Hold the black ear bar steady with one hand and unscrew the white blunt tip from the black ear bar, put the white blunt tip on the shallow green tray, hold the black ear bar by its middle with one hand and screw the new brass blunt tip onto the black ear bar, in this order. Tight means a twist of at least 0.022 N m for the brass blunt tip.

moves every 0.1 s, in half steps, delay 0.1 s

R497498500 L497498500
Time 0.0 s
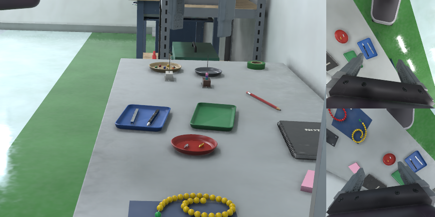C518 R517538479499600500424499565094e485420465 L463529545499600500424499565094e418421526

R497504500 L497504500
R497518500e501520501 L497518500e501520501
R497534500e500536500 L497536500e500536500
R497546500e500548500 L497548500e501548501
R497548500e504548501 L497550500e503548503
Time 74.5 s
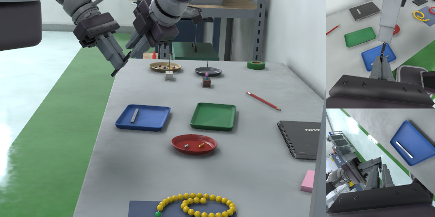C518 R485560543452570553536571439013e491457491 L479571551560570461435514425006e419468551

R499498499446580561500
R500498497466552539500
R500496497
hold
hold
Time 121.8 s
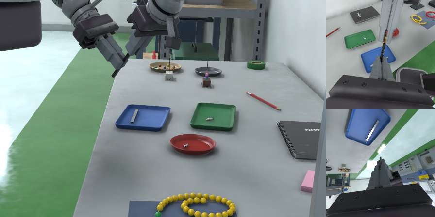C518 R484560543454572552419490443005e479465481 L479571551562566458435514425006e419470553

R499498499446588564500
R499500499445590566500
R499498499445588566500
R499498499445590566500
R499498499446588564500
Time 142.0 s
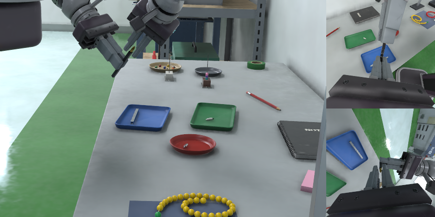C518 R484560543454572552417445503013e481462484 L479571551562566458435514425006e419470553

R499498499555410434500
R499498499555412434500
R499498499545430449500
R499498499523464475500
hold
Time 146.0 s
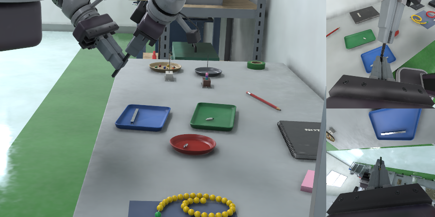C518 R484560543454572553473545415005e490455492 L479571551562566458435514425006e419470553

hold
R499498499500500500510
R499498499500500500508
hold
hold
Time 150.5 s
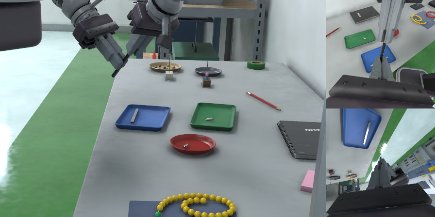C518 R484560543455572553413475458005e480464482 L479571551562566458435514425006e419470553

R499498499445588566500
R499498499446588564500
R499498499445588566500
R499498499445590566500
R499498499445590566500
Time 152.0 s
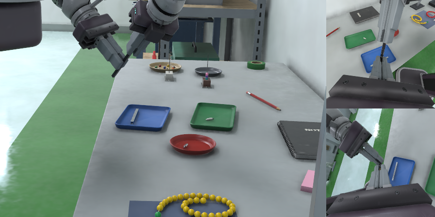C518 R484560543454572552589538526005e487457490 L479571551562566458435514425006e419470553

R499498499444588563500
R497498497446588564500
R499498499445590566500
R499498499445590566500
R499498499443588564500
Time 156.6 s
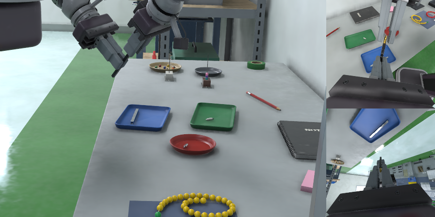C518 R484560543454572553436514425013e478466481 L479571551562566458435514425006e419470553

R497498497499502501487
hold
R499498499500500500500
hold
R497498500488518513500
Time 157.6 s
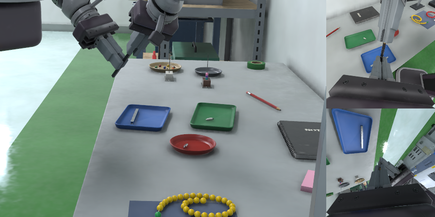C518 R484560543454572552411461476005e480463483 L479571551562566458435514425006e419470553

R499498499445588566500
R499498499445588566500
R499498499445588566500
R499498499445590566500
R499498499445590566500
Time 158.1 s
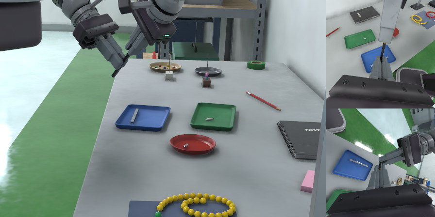C518 R484560543454572552463431562005e483460486 L479571551562566458435514425006e419470553

R499498499445590566500
R499498499445588566500
R499498499445588566500
R499498499445590566500
R499498499444590563500
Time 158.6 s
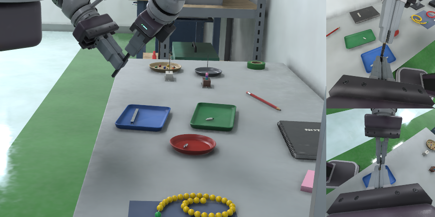C518 R484560543454572552556478580005e486458488 L479571551562566458435514425006e419470553

R499498499444588563500
R499498499445588566500
R499498499445590566500
R499498499446590564500
R499498499446590564500
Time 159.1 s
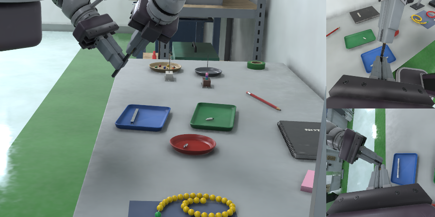C518 R484560543454572552587550508005e488457490 L479571551562566458435514425006e419470553

R497498497445588566500
R499498499443588564500
R499498499443590564500
R497498500445590566500
R499498499445588566500
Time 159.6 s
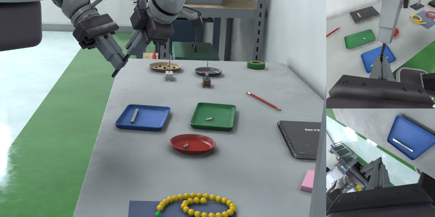C518 R484560543455572552520566427005e489456491 L479571551562566458435514425006e419470553

R499498499456568549500
R499498499477536525500
hold
hold
R499498499500500500510
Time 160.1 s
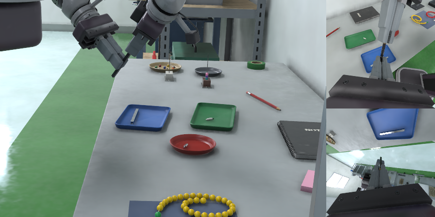C518 R484560543454572552471544415005e490455492 L479571551562566458435514425006e419470553

R499498499500500500508
hold
hold
R497498497504494496500
R497498497523464475500
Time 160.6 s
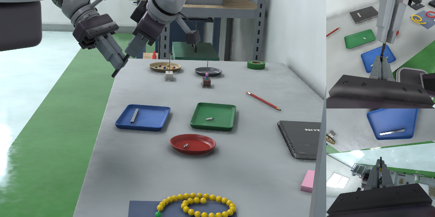C518 R484560543454572552471544415013e490455492 L479571551562566458435514425006e419470553

R499498499544432451500
R500498500554414436500
R499498499555412434500
R497498500555412434500
R499498499557412436500
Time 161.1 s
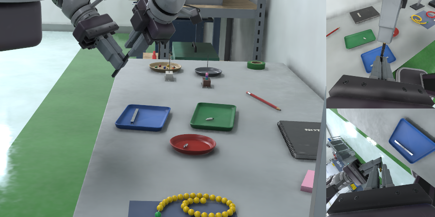C518 R484560543454572552548569446013e489456491 L479571551562566458435514425006e419470553

R499498499557410436500
R499498499555412434500
R499498499555412434500
R497498497555410434500
R499498499555410434500
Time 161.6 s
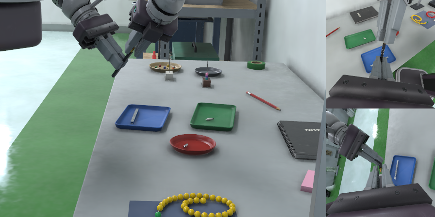C518 R484560543455572553589530535013e487457490 L479571551562566458435514425006e419470553

R497498500555410434500
R499498499556412437500
R497498497556412437500
R499500499555412434500
R499498499555410434500
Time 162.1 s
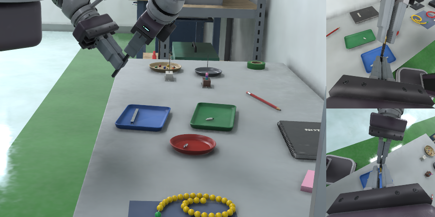C518 R484560543454572553530457585013e486458488 L479571551562566458435514425006e419470553

R499498499555412434500
R499498499555410434500
R499498499555410434500
R497498497555410434500
R499498499555412434500
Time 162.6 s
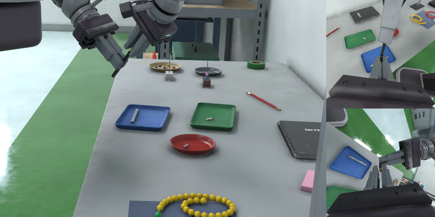C518 R484560543454572552438432539013e483461485 L479571551562566458435514425006e419470553

R499498499555412434500
R499498499555412434500
R499498499554412436500
R499498499554412436500
R499498499551416439500
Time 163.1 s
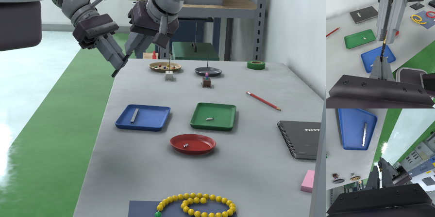C518 R484560543454572552415483450013e480464482 L479571551562566458435514425006e419470553

R499498499534446461500
hold
R499498499503498497500
hold
hold
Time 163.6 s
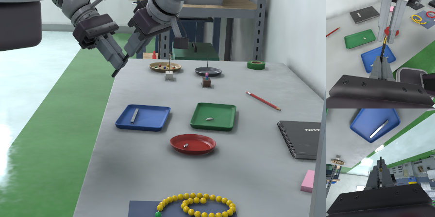C518 R484560543454572552435514425013e478466481 L479571551562566458435514425006e419470553

R499498499500500500487
hold
hold
hold
R499498499496506504500
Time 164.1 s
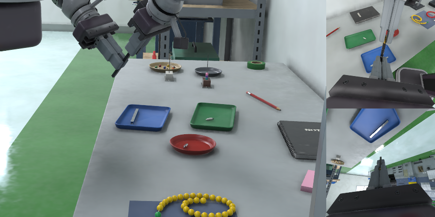C518 R484560543454572553435514425005e478466481 L479571551562566458435514425006e419470553

R499498499477536525500
R499500499456568549500
R499500499447586563500
R499498499445588566500
R497498497445588566500
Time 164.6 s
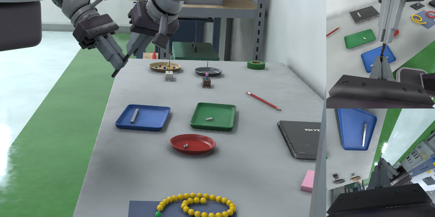C518 R484560543455572553411468467005e480464482 L479571551562566458435514425006e419470553

R496498499445590566500
R497498500445590566500
R499498499445588566500
R499498499443590567500
R499498499445590566500
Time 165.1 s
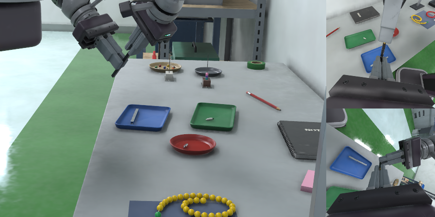C518 R484560543454572552455431557005e483461485 L479571551562566458435514425006e419470553

R499498499446588564500
R499498499446588564500
R499498499445588566500
R497498500445590566500
R497498500445590566500
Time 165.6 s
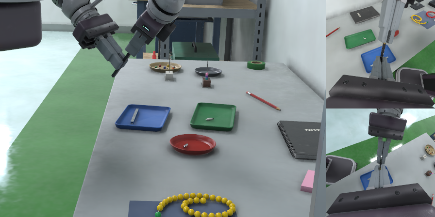C518 R484560543454572552550472582005e486458488 L479571551562566458435514425006e419470553

R499498499446590564500
R499498499445590566500
R499498499445590566500
R499498499445590566500
R499498499445588566500
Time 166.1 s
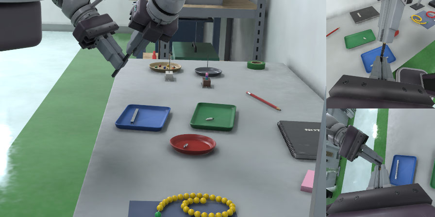C518 R484560543454572553588545515006e488457490 L479571551562566458435513425006e419470553

R497498497443588564500
R497498500443590564500
R497498500443590564500
R499498499449584561500
R497500497467554540500
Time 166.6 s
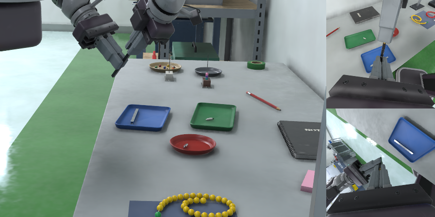C518 R484560543454572552528567431005e489456491 L479571551562566458435514425006e419470553

hold
R499498499
hold
R499498499500502500500
R499498499496508504500
R499498499492512509500
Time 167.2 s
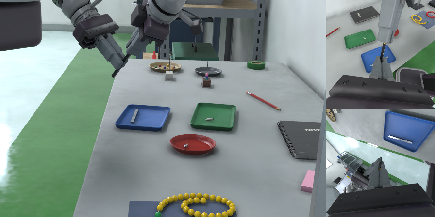C518 R484560543454572553508562422005e490455492 L479571551562566458435514425006e419470553

R499498499493510507500
hold
hold
R499498499500500500513
hold
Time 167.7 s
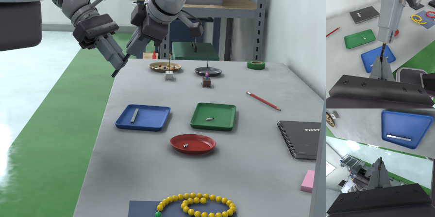C518 R484560543454572553500559419005e490455492 L479571551562566458435514425006e419470553

hold
hold
hold
R500492494
R505486488501498499507
R516478479502494494500
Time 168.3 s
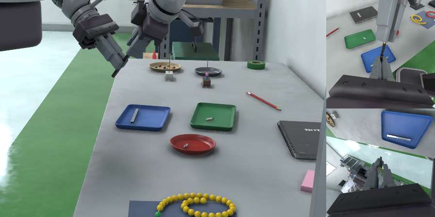C518 R484559543454572553500559419018e490455491 L479571551562566458435514425006e419470553

R524474473503486487511 L499498499503500500500
R530476466507472474500 L503502497507504501500
R533482460510458461508 L508506497513508503500
R538488457513446452500 L515516495525518508500
R540492455512438450508 L522524493538526512500
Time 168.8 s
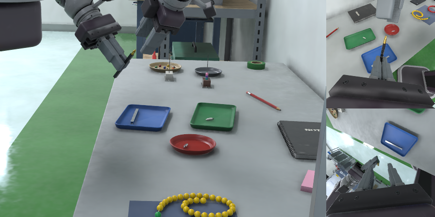C518 R492554535459578548531561427041e490449486 L480572550559570460432517429006e420470552

R543494455511432448500 L529528491543534514500
R541494456508430451508 L532528491545538518500
R541492456507428453500 L532528491544542520500
R540492455504428456503 L531528492541544520500
R537492458502430459500 L531528492538544523500
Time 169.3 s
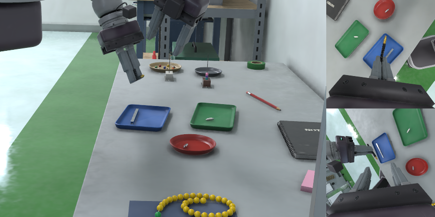C518 R503552523470589534587540471060e489444480 L488580548535590474410525465006e431471543

R534492461499434465500 L531528492534546525500
R526494470500448473500 L529530491531548525500
R517496481499466483500 L527530494528546525500
R506498490498482490500 L522538496523536523500
L514544496517526517500
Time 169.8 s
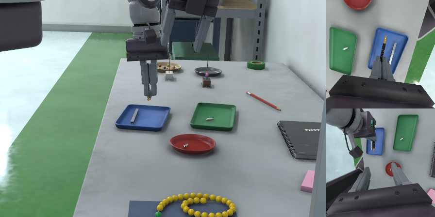C518 R511551516480595524598517514060e488441477 L496588547506599492401507510006e443481534

L504550498508516509500
L500548500
L497538500
L496524499
L497512500
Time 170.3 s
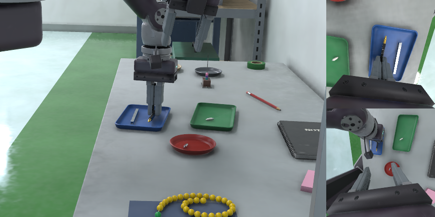C518 R511551516480595523598517515060e487441478 L498600547500600497402500520006e446498531

L497506500
L497502500
hold
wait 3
R496498502
hold
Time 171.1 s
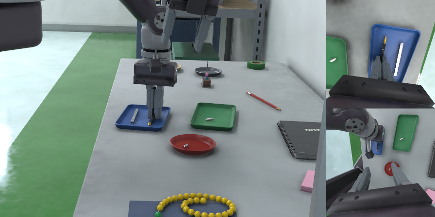C518 R511551516480595523598517515060e487441478 L498602547500600497402500519006e446500531

L496498499500500500500
hold
hold
L499498499500500500511
hold
hold
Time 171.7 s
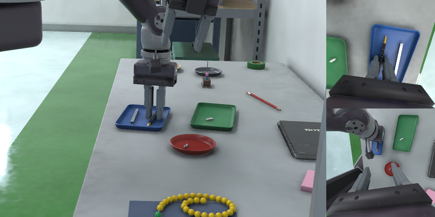C518 R511551516480595523598517515060e487441478 L498602547500600497402500519017e446500531

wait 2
L497490500
L497482500
L494466500
L493450502500500500532
L489430506
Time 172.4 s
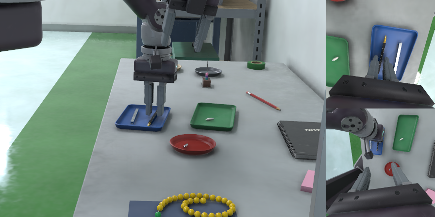C518 R511551516480595523598517515060e487441478 L498599547500600497402500520017e446497531

L485420508500500500540
L482416511500500500512
L481422513
L484440510
L489458506
